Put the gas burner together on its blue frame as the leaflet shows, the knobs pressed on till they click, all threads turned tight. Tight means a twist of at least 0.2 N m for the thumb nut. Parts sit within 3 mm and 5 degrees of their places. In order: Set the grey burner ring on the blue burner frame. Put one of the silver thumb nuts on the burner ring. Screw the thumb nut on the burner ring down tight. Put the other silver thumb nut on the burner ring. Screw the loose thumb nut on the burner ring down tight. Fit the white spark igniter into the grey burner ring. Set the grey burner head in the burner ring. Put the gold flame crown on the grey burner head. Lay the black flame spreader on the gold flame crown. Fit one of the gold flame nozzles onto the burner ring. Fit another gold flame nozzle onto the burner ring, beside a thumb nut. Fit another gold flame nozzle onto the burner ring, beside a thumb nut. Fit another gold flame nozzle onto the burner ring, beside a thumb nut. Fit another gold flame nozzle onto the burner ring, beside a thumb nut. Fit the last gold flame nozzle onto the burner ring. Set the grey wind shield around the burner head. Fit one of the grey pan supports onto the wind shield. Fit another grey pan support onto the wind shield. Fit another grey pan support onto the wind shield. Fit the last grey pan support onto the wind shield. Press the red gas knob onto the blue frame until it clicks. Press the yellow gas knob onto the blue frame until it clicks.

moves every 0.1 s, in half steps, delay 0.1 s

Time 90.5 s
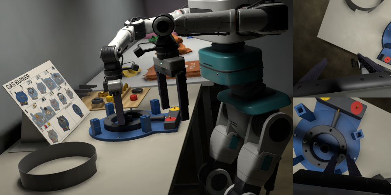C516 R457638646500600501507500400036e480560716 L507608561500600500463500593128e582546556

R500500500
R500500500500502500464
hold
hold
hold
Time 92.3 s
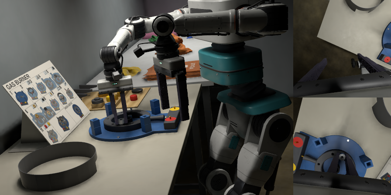C516 R457638646500600500400500503024e480559716 L507608561500600500463500593128e582546556

R503500499500606500500
R503500499500606500500
R503500499500604500500
R503500499498604499500
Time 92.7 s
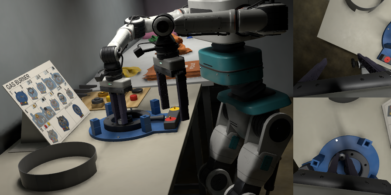C516 R457638646500600500432500573024e480558716 L507608561500600500463500593128e582546556

R503500499498604499500
R503500499498604499500e500488500 Le500498500
R503500499498604499500
R503500499498604499500
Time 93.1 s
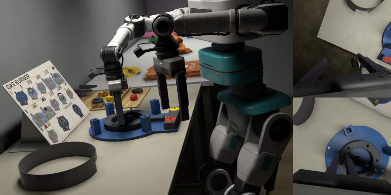C516 R457639646500600500503500600024e480557716 L507608561500600500463500593128e582546556

R503500499498604499500
R501500498498604499500
R501500498498604499500
R501500498500604500500
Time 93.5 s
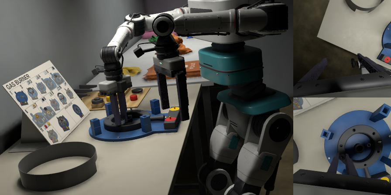C516 R457639646500600500572500569024e480555716 L507608561500600500463500593128e582546556

R501500498499604502500
R501500498499582502500
R501500498498544499500
hold
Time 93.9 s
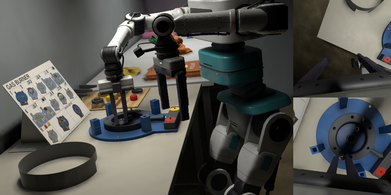C516 R457639645499600500599501513025e480554715 L507608561500600500463500593128e582546556

R501500503500506500500
hold
hold
R501500503500502500511
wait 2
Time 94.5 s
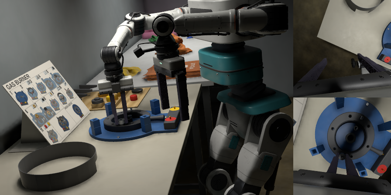C516 R457639645500600500599501511025e480554715 L507608561500600500463500593128e582546556

hold
hold
R498500499
R498486499
R500462500
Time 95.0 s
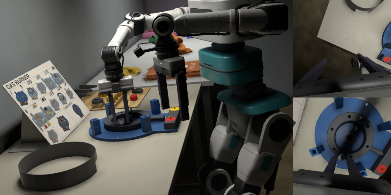C516 R457639646500600500600500510036e480554716 L507608561500600500463500593128e582546556

R494444519500488500500
R484440548500466500500
R475450574498448499496
R472470592496438498500
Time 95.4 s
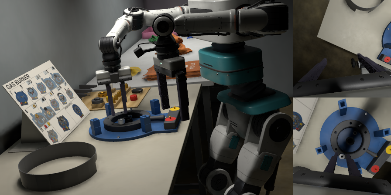C516 R455628650499600499598501521036e478548721 L507608561500600500463500593128e582546556

R469488598496432498500
R468498600499430497500
R468502600499428497500
R468506600499428497500
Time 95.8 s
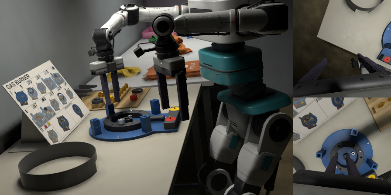C516 R448624671501600497576501565032e474546743 L507608561500600500463500593128e582546556

R468506601500430496500
R468504601500430496500
R468504601499428497500
R470504602501428498500
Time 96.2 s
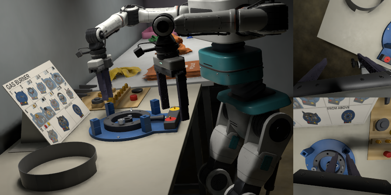C516 R441625693505600497532501595032e474549760 L507608561500600500463500593128e582546556

R470506602501428498500
R468506601502428496500e511500540
R468504601502430496500
R467502603503430497500
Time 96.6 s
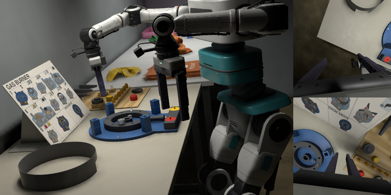C516 R434626715508600501479501598032e477550771 L507608561500600500463500593128e582546556

R467504603503428497500
R467506603503428499500
R465504603503428499500
R465504603503428497500
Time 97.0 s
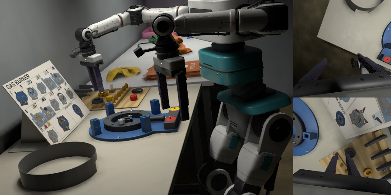C516 R427627737508599506433501574032e480551779 L507608561500600500463500593128e582546556

R465504603503428497500
R465504603504428500500
R465504603504428502500
R463504602504430500500
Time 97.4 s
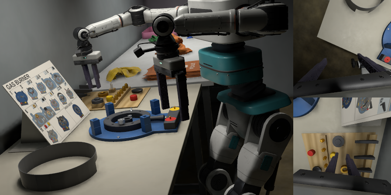C516 R419628760505599512404501529032e483553785 L507608561500600500463500593128e582546556

R463504602504430500500
R464506600504428502500
R466510596504430502500
R467512588504436502500
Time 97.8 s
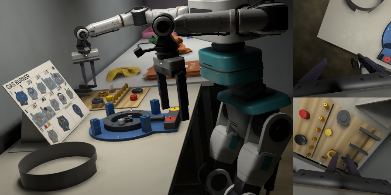C516 R411629782497599515403501477032e485554789 L507608561500600500463500593128e582546556

R472514571504448502500
R481518549504464502500
R489516526501480503500
R496508509502492501500
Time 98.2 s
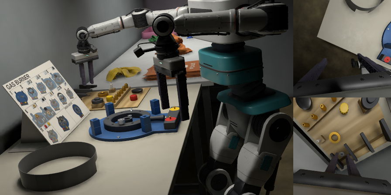C516 R405632797491599514419501442032e486557790 L507608561500600500463500593128e582546556

hold
hold
hold
R502504496497508501500
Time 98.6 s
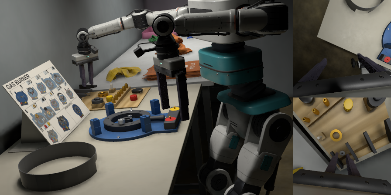C516 R404633799490598514421501439032e486558790 L507608561500600500463500593128e582546556

R501510494494512499500
R499518497496510498500
R499524502
R498526504
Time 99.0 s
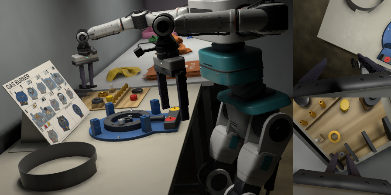C516 R405635798491599513417500444032e485559789 L507608561500600500463500593128e582546556

R496526505
R496526505
R498526506
R498526506
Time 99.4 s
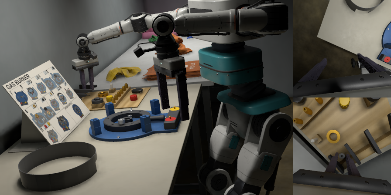C516 R404641799492599513417500444032e484562786 L507608561500600500463500593128e582546556

R497524503500500500468
hold
R498504499
hold
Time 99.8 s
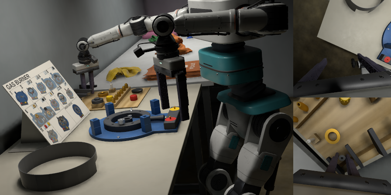C516 R403646800492599513417500445025e483565784 L507608561500600500463500593128e582546556

R500496500
R500474500
R500444500
R506418492500494500500
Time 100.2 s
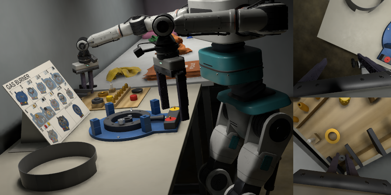C516 R403644800492599513417500444025e483563785 L507608561500600500463500593128e582546556

R514408478500488500500e524446536
R527428446500474500500
R541456420498462499500
R546480407499454497500
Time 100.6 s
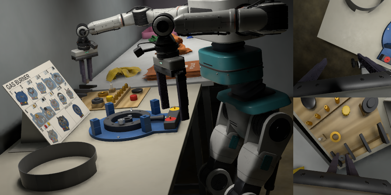C516 R406626794490599512423500436025e488554793 L507608561500600500463500593128e582546556

R549492399499450497500
R551502396498450499500
R551506396498450499500
R551510396499448497500e502496501
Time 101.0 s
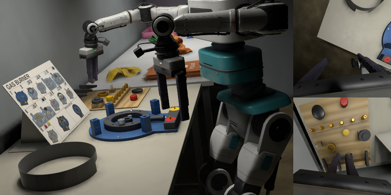C516 R417624773486599508450500413025e494552800 L507608561500600500463500593128e582546556

R551510396499448497500e499492497
R551508396498450499500
R551508396500450500500
R553508396500450500500
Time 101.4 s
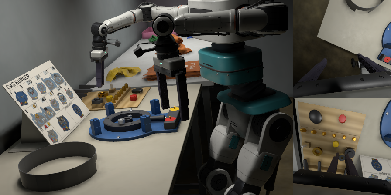C516 R428626751485599502487500401025e494551800 L507608561500600500463500593128e582546556

R553508396498450499500
R552508398498450499500
R552508398499450497500
R550508397501450498500e469492456
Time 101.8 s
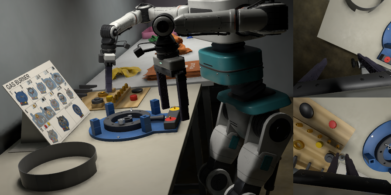C516 R440627728485599497525500403025e489552794 L507608561500600500463500593128e582546556

R552508398500450500500e466492447
R552506398498450499500e468494443
R554508399498450499500e469500441
R551506400500452500500
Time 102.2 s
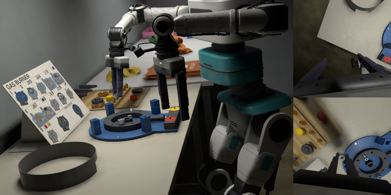C516 R452629706488599492559501419025e482550783 L507608561500600500463500593128e582546556

R549506406500454500500
R538506427498464499500
R526504450498476499500
R513500475498488499500
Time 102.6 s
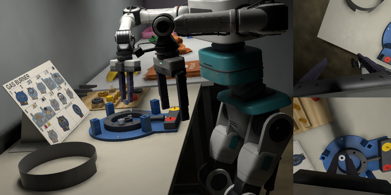C516 R462631687491599488582500443025e476551769 L507608561500600500463500593128e582546556

hold
R500500500
R500500500499500502500
hold
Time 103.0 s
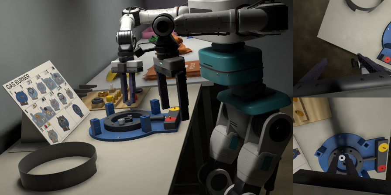C516 R464631684492599487585500447025e475552766 L507608561500600500463500593128e582546556

R500500500500500500500
hold
hold
R503508508
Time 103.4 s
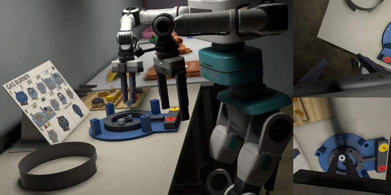C516 R464631683492599487585500448025e475552766 L507608561500600500463500593128e582546556

R507516514
R508518512
R504516506
R499518502
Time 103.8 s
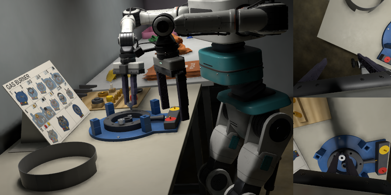C516 R465634685492599487585500448025e476553768 L507608561500600500463500593128e582546556

R500520500
R500514500
hold
hold
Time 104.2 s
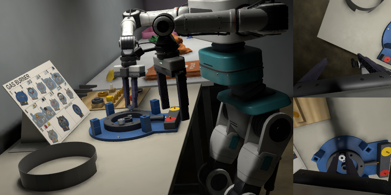C516 R465636686492599487585500448025e476554768 L507608561500600500463500593128e582546556

R500506500501500498511
hold
hold
R500506500500500500500
hold
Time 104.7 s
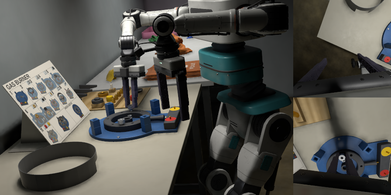C516 R465637686492599487585500448026e476555768 L507608561500600500463500593128e582546556

hold
hold
R498500499506500496500
R497500497515500491500
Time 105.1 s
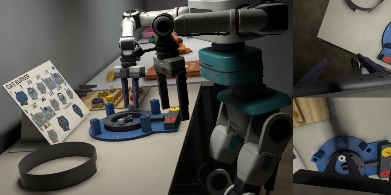C516 R465637686493599488585500448036e476555768 L507608561500600500463500593128e582546556

R500498496518500488500
R499498497517500490500
R500500500
R500502500503500499500
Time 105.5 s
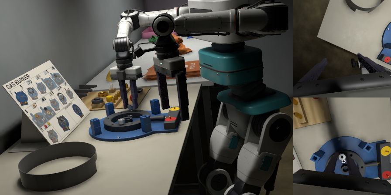C516 R465637685500600500585500448036e474554759 L507608561500600500463500593128e582546556

hold
R500500500500500500464
hold
hold
R500500500
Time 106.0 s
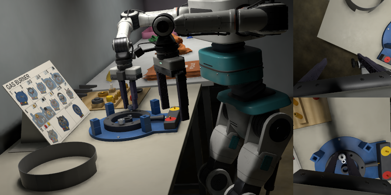C516 R465637685500600500585500448025e474554758 L507608561500600500463500593128e582546556

R500500500500506500500
R500500500500542500500e500492496
R500502500500584500500
R500502500500606500500
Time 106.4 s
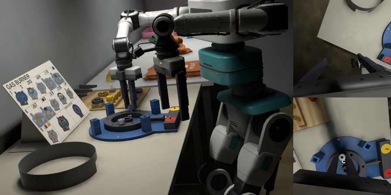C516 R465637685500600500578500437025e474553758 L507608561500600500463500593128e582546556

R500504500500612500500
R500504500500612500500
R500504500500612500500e500500500
R499506502498612499500
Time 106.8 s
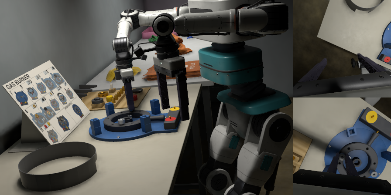C516 R465637685500600500508500400025e474554758 L507608561500600500463500593128e582546556

R499506502498612499500
R499506502500612500500e500498500
R499506502500612500500
R499506502500612500500
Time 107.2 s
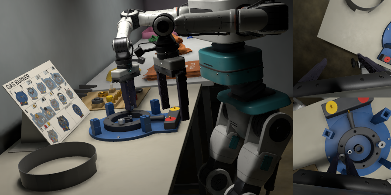C516 R465637685500600500431500428025e474553758 L507608561500600500463500593128e582546556

R499506502500612500500e500498500
R499506502500612500500
R501506503500612500500
R501506503500612500500e500500500
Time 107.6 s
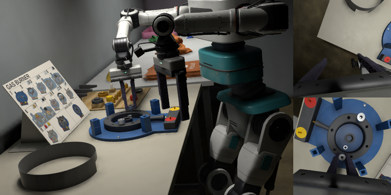C516 R465637685500600500400500503025e474552757 L507608561500600500463500593128e582546556

R501506503500610500500
R501506503500610500500
R501506503498612499500e501496503
R501506503499612497500
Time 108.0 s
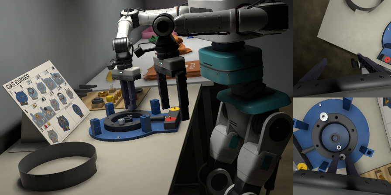C516 R465637685499600500435500576025e474552757 L507608561500600500463500593128e582546556

R502506501501612498500
R502506501500612500500
R502506501500612500500
R502506501501612498500e500498500
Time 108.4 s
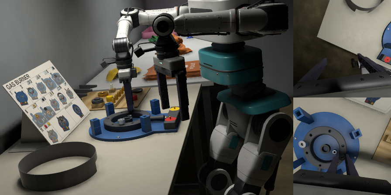C516 R465638685499600500513500599025e474552757 L507608561500600500463500593128e582546556

R502506501500612500500
R502506501500612500500
R502506501498606499500e501494498
R502506501498570499500
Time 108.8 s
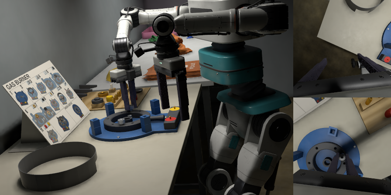C516 R465638685499600500582500557025e474551757 L507608561500600500463500593128e582546556

hold
R500506500501504498500
hold
hold
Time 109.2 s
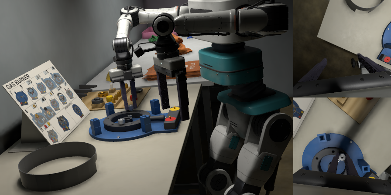C516 R465638685500600500596500528025e474550757 L507608561500600500463500593128e582546556

R500506500500498500511
hold
hold
hold
R500500500500494500500
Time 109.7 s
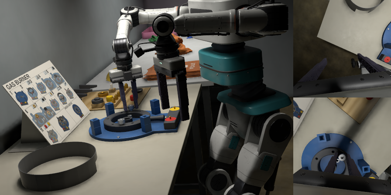C516 R465638685500600500596500529036e474550757 L507608561500600500463500593128e582546556

R500498500500458500500
R500500500500416500500
R500500500500394500500
R500500500500388500500
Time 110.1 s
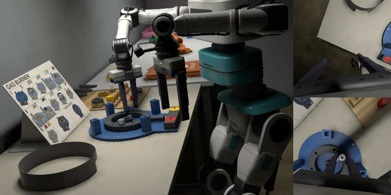C516 R465638685500600500582500557036e474551757 L507608561500600500463500593128e582546556

R500498500499388502500
R500500500499388502500e500498500
R500500500500388500500
R500500500500388500500
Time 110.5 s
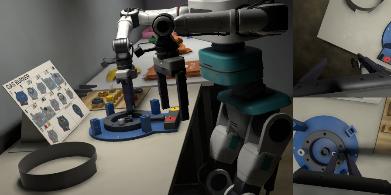C516 R465638685500600500513500599036e474552757 L507608561500600500463500593128e582546556

R500500500500388500500
R500500500500390500500
R500500500500390500500
R500500500500388500500e500498500
